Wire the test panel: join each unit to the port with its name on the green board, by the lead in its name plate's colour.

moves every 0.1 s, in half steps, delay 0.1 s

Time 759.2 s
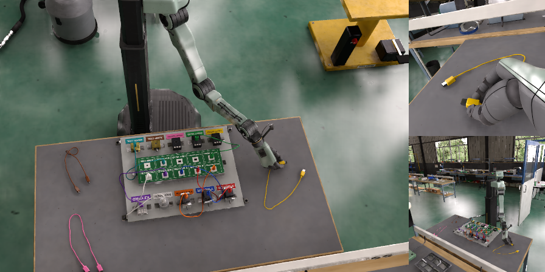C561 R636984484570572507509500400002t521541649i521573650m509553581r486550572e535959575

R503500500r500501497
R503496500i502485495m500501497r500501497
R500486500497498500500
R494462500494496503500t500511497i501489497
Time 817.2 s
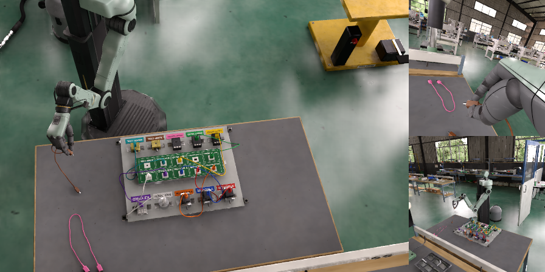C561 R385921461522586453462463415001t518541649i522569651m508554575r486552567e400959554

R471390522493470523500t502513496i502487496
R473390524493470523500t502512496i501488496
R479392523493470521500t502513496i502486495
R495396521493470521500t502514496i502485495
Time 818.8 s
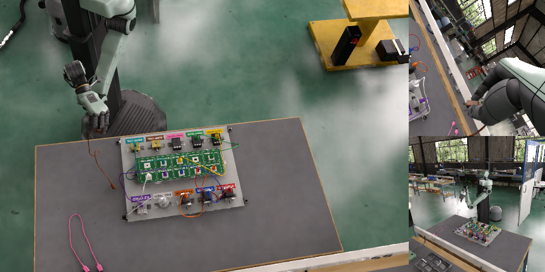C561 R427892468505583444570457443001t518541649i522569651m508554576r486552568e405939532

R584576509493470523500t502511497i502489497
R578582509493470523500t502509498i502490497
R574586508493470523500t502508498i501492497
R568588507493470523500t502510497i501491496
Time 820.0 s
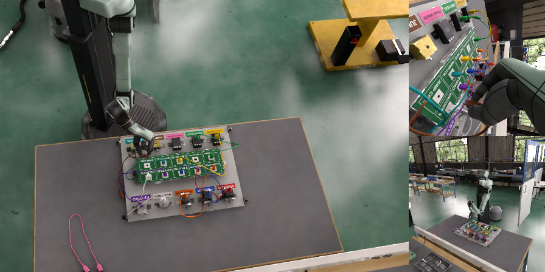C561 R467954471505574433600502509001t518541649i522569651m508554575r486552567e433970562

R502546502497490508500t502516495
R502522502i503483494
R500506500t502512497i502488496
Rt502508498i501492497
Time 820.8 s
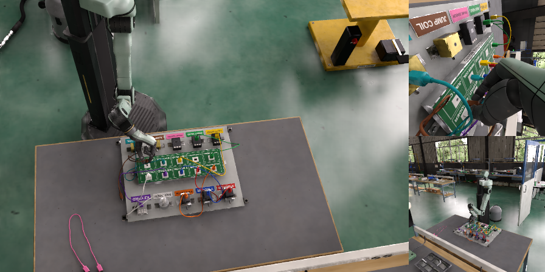C561 R468966472506573432598509518001t518541649i521569650m508554576r486552568e433973567

R501510504
R501514504498498500500
R501514504
R501510504
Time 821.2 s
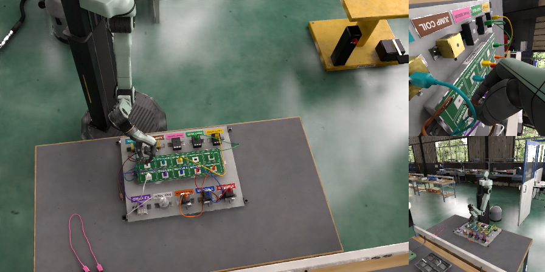C561 R468967472506573432598509518001t518541649i521569650m508554576r486552568e433973569

hold
hold
R500500500504502497500
R500500498507502495500
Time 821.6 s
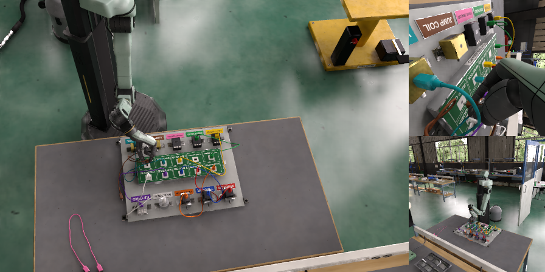C561 R468969473506572431598509519001t518541649i521569650m508554576r486552568e433974570

R498500498507502495500
R498502500507502495500
hold
R500502500
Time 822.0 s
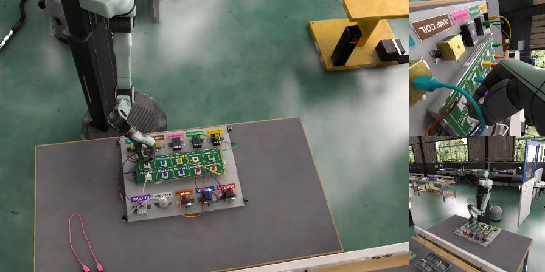C561 R468969473508576435598505517001t518541649i521569650m508554576r486552568e432973568

R500504500
R500506500
R500504500
R500504500
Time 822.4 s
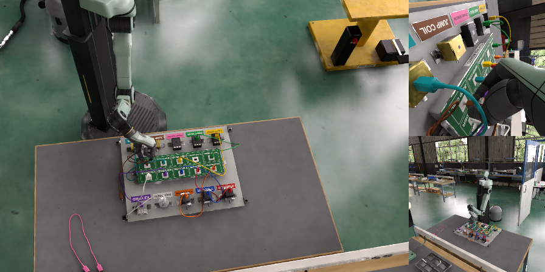C561 R468970473508576436598504517001t518541649i521569650m508554576r486552568e432973569

hold
Rt502510497i502490497
Rt502511497i502488497
Rt502513497i502486496
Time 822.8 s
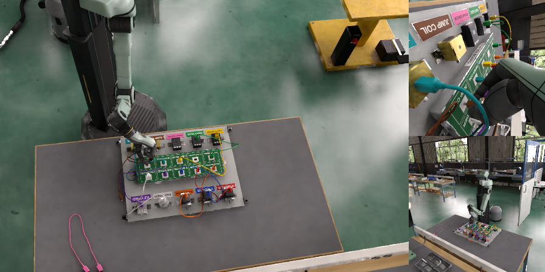C561 R468970473508576436598504517001t518541649i522569650m508554576r486552568e432973569

Rt503514496i502484495
R500502500t503516495i503483494
R500500500t503518494i503481493
hold
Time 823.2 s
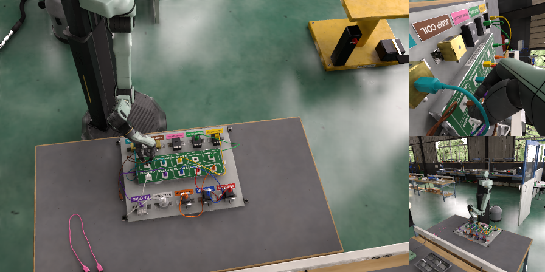C561 R468970473508576436598504517001t518542649i521569651m508554576r486552568e432974569

R502500498r500500499
R503500495t503513496i503486495m500500499
Rt503509498i502490497
R502502500
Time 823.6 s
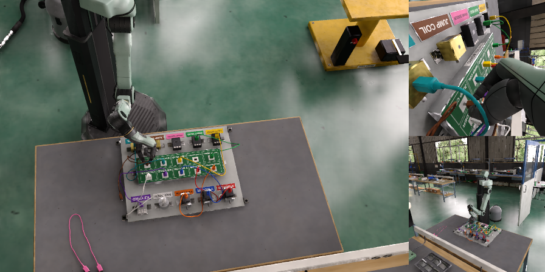C561 R469970472508576436598504517001t518542649i522569651m508554576r486552567e432973569

R502504500t502509498
hold
R500506498t502511497i501488496
R500506498t503513496i502487495
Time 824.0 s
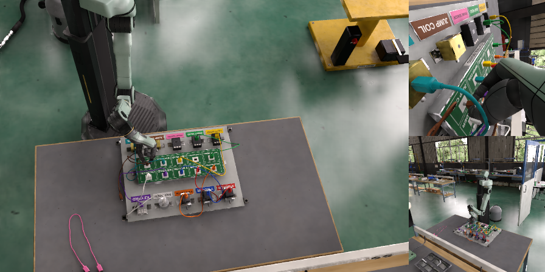C561 R469970472508576436598504517001t518541649i522569651m508554575r486552567e432973569

Rt504514496i502485495
Rt504516495i503484494
Rt504517495i503482494
Rt504518494i503481493
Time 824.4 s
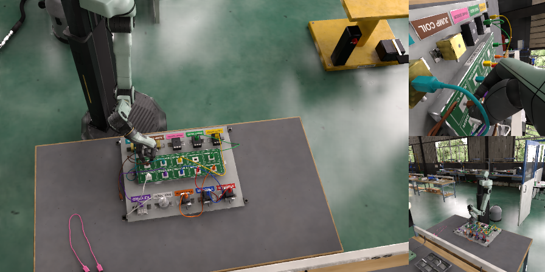C561 R469971472508576436598504517001t517542649i522569651m508554575r486552567e432973569

hold
R500502500
R500500500
R502500500
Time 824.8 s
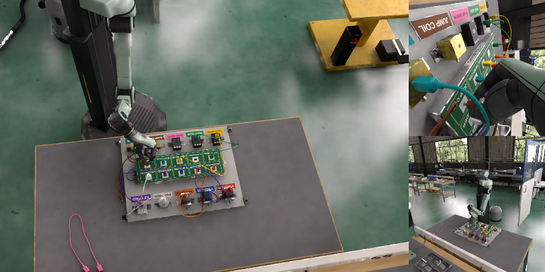C561 R469971472508576436598504517000t517542648i521569651m508554575r486552567e432973569

Rt505515495i503484494
R504502499t504510497i502489496
Rt504509498i502490497
Ri501491497
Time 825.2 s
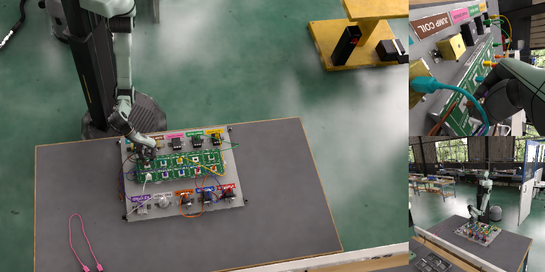C561 R469971472508576436598504517001t517541648i522568651m508554575r486552567e433973569

R500504498t503511498i501489497
R500506498t504513497i502487496
R500506498t504515496i502485495
Rt505516495i503484494
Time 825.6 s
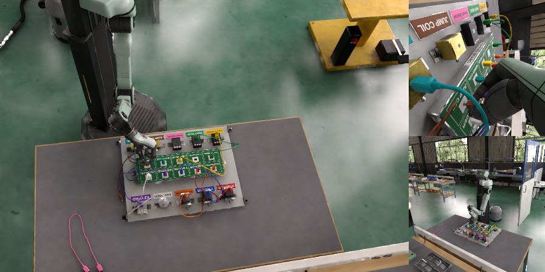C561 R469971472508576436598504517001t517541649i522569651m508554575r486552567e433973569

Rt505517494i503482493
Rt505518494i503481493
hold
R498502500
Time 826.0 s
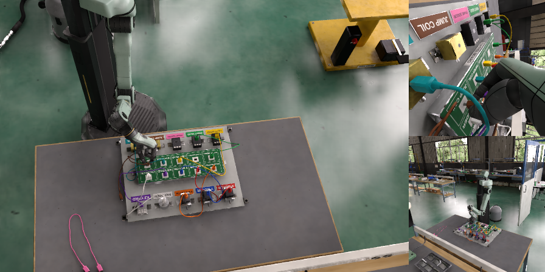C561 R470971472508576436598504517000t517542648i522568651m508554575r486552567e433973569

R500496500
R500494498
Rt505515495i503484494
Rt504510497i502489496
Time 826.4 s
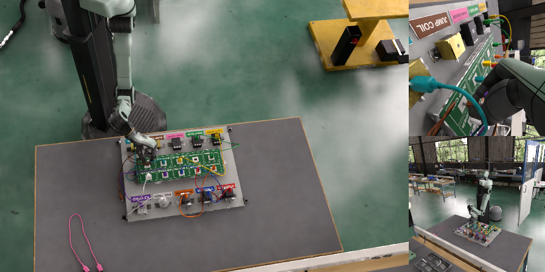C561 R469970472508576436598504517000t517542649i521569651m508554575r486552567e433973568

Rt503509498i501491497
hold
Rm500500501
hold
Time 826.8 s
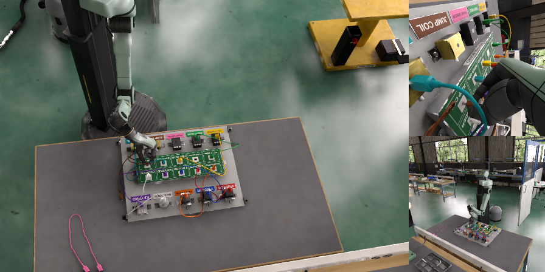C561 R469970471508576436598504517001t518541649i522569651m508554575r486552567e433973568

R500500500503500495500
R498500498507500493500
R498500498505498495500
R500502500
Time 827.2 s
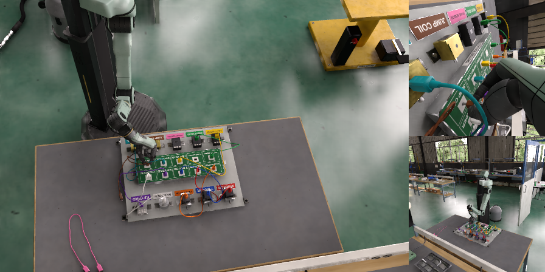C561 R469970471510578438598501517001t518541649i521569651m508554576r486552567e432973567

R500504500
R500504500
R500506500t502511497i502489497
Rt502513496i502487496
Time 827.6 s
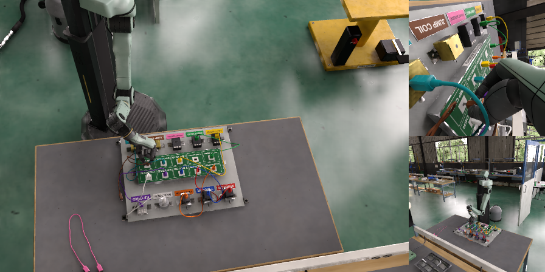C561 R469971472511578438598500518001t518541649i521569651m508554576r486552567e432973567

R500506498t503514496i502485495
Rt504516495i503483494
Rt504517495i503481493
Rt504518495
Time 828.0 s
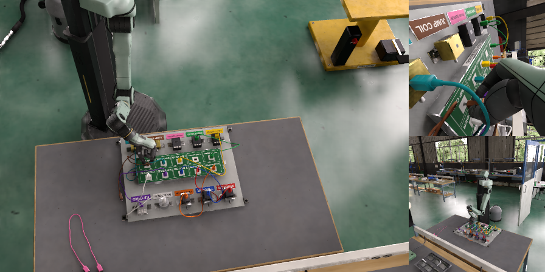C561 R469971471511578438598500518000t517542649i521569651m508554576r486552567e432973567

hold
R500500500
R500496500
R498496500
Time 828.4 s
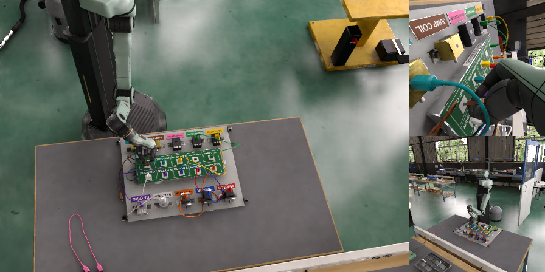C561 R469971471511578438598500518000t517542649i521569651m508554576r486552567e432973567

Rt504513496i502486495m500500499
R498500500t504508498i502490497
R498502500t503508498
R498504500t502510497
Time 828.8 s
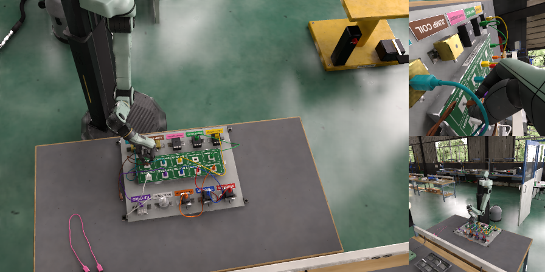C561 R469970472511578438598500518001t518541649i521569651m508554575r486552567e432972567

R500506500i501489497m500500501
Rt503512497i502487496
R500506500t503514496i502485495
R500506500t503515495i503483494
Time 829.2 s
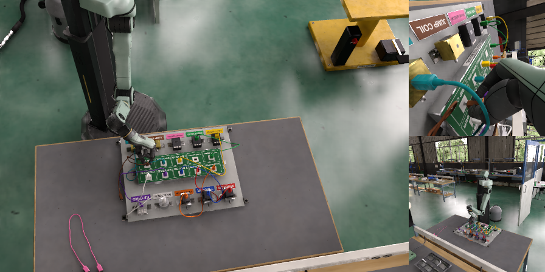C561 R469971472511578438598500518001t517542649i521569651m508554576r486552567e432973567

Rt504517495i503482494
Rt504518494i503480493
hold
hold
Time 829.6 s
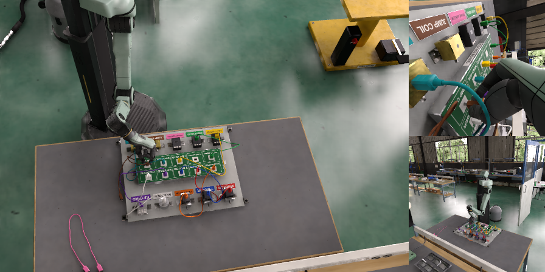C561 R469971472511578438598500518000t517542649i521569651m508554576r486552567e432973567

R500502500
R500500500
hold
R502500502
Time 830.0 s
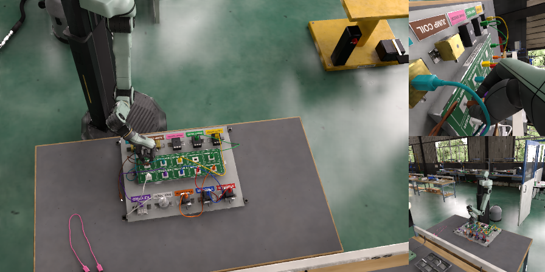C561 R469971472511578438598500518000t517542649i521569651m508554576r486552567e432973567

Rt504516495i503482493m500500499
R503502504t503512497i502487496
R500502502t503509498i502490497
R498502502t504510497i502489496
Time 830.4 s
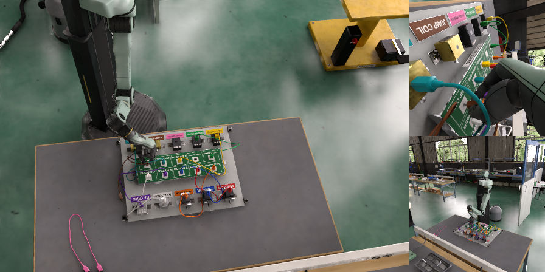C561 R469971472511578438598500518000t516542649i521569651m508554576r486552567e432973568

R498504498t504512497i502487496
R501504496t504514496i502485495
R501504496t504516495i502484494
R498504498t504517495i503482494
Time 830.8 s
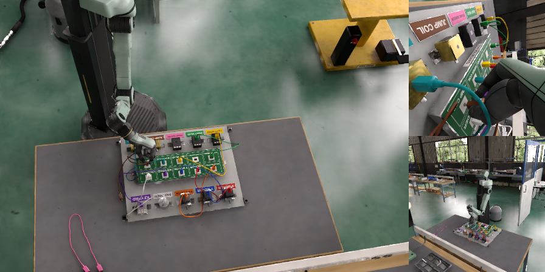C561 R469971472511578438598500518001t516542649i521569651m508554575r486552567e432973568

R498506498t505519494i504481493
hold
hold
Rt505517495
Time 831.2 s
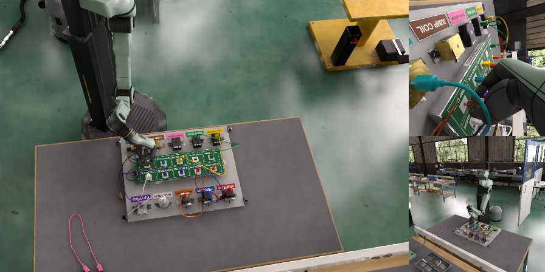C561 R469971472512578438598500518000t516543648i523569651m508554575r486552567e432973567

hold
hold
R498498500
R498490500
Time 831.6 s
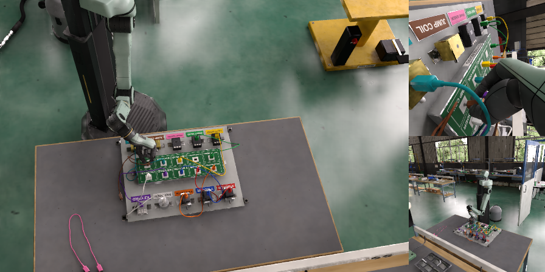C561 R469971472512578438598500518000t517543648i524569651m508554575r486552567e432973567

R496490503
R497492505t504512497i500485495
R499496504t503509498i499489497
hold
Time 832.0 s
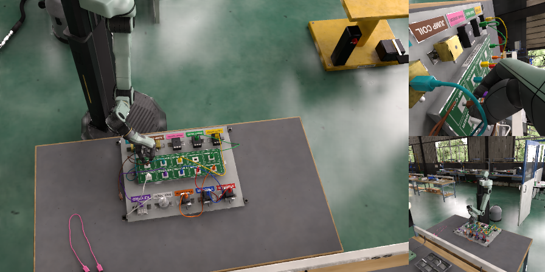C561 R469969472511578438598500518000t517542649i524569651m508554575r486552567e432973567

hold
Rt503511497i502488496m500500501
hold
R500500500
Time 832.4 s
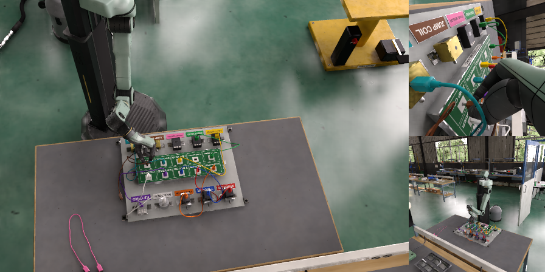C561 R469969472511578438598500518001t518541649i522569651m508554575r486552567e432973567

R500502500
R500504500
R500504500
R500504500
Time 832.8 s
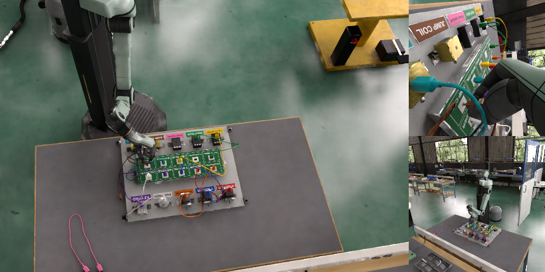C561 R469970472511578438598500518001t518541649i522568651m508554576r486552567e432973567

R500504500
hold
Rt502512497i501488496r500500501
Rt503514496i502486495
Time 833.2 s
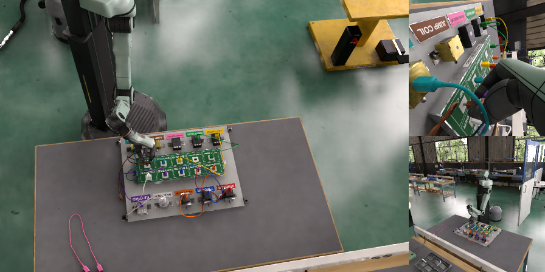C561 R469970472511578438598500518001t517541649i522568651m508554576r486552567e432973567

Rt503516496i502484495
Rt504518495i503482494
R500500500t504520494i503480493
R500498500500500498500t504520493i503479492
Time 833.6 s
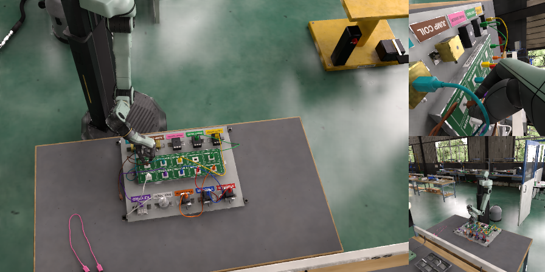C561 R469970472511578438598500518000t517542649i522569651m508554576r486552568e432973568

R500498498501500492500t504518494i503481493r500500499
R497498496502500486500t503513497i502487496m500500499
R495500497503500490500t503511497i502488496
R498502498
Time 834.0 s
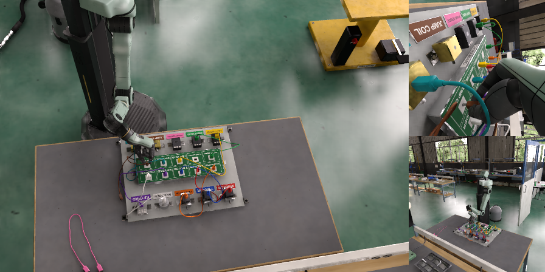C561 R468970472517578439598493518001t517541649i521568651m508554576r486552567e431973568

R500504500
R500504502
R499504504
R499504504t503513497i502487496m500500501
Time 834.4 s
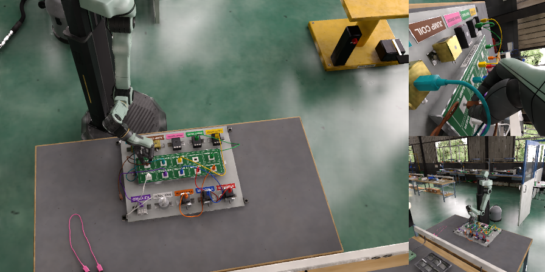C561 R468971472517578439598493518001t517541649i521568651m508554575r486552567e430973568

R498504500t504515496i503485495
R498504498t504517495i503483494
R499506496t504518495i503481494
R501506496t505519494i503479493
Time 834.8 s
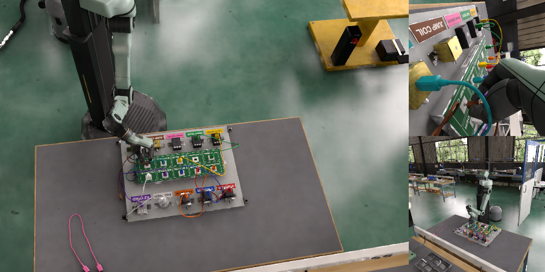C561 R468971472517578439598493518000t516542649i522569651m508554576r486552567e430973568

R502506500t505520494i504478492
R500506502m500500499
Ri503478492
hold
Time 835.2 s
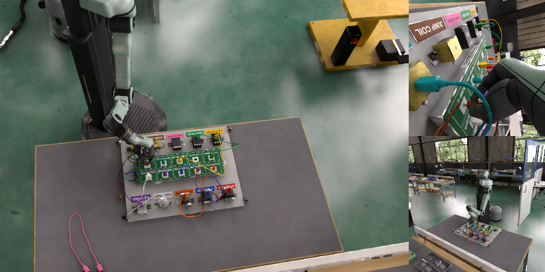C561 R469971472517578439598493518000t516543649i524569652m508554576r486552567e430973568

hold
hold
R496506499
R495504497
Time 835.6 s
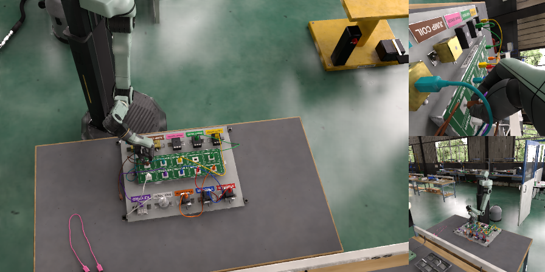C561 R469971472517578439598492518000t516543649i523569652m508554575r486552567e430973569

R495504497
R495504497
R495506497
hold
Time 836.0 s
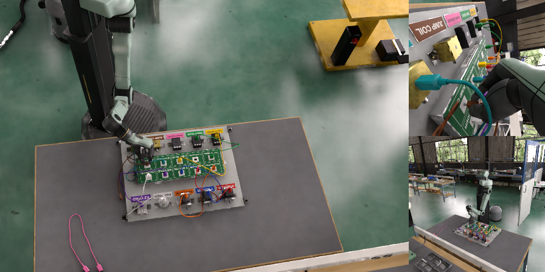C561 R468971472517578439598492518000t516543649i523569652m508554575r486552567e430973568

hold
R498502502
R499500506
R499500506
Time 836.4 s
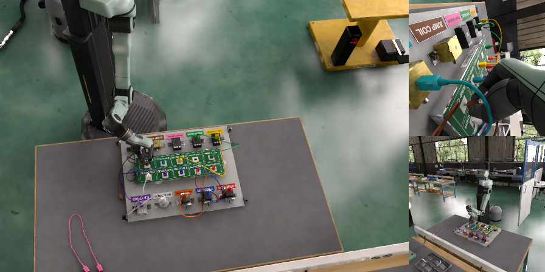C561 R468971472517578439598492518000t516543649i523569652m508554575r486552567e430973568

R497500505
R498502500
R503502495
R505502493
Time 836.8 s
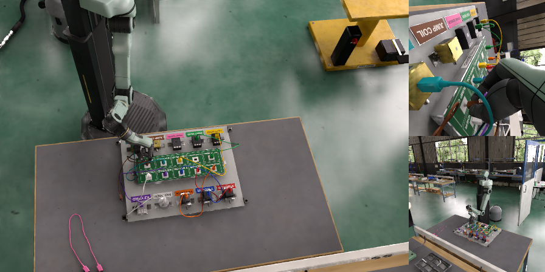C561 R468970473517578439598492518000t516543649i523569652m508554575r486552567e430973569

R505502493
R503502495
R500504498
R498504500t505518494i502479492
